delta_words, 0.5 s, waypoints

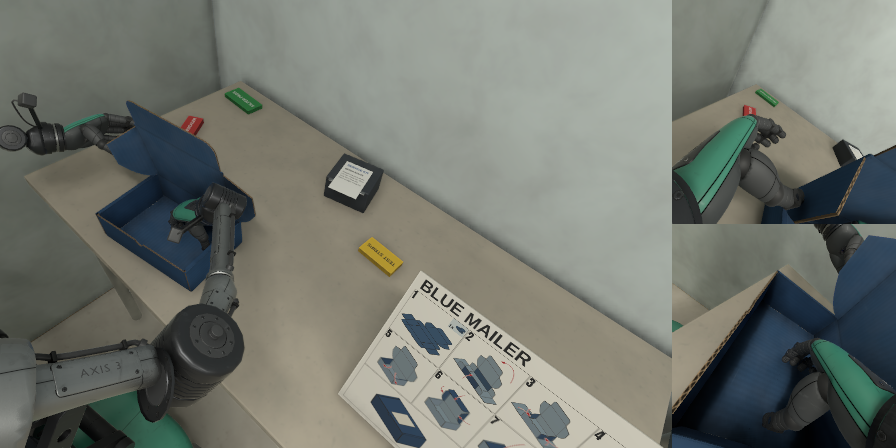R -232 759 552, -2 100 -2, -80 0 60, 80, tips 15 0 124, 21 93 125, 5 97 124, -13 95 122, -27 93 108. L -378 631 720, 94 34 -9, -9 -1 -100, 79, tips 14 -1 124, 21 -95 126, 4 -94 125, -12 -95 122, -27 -92 108. Base. Camera 775, 10 76 64, 99 -13 0

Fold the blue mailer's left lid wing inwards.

R right 5 down 21 near 6 tipnear 1 close 1t500500500i500500500m499497502r500500500l500503499 L right 63 up 2 near 13 cw 13 open 5t502505500i500500500m500501500r500500500l499497498 B500500500
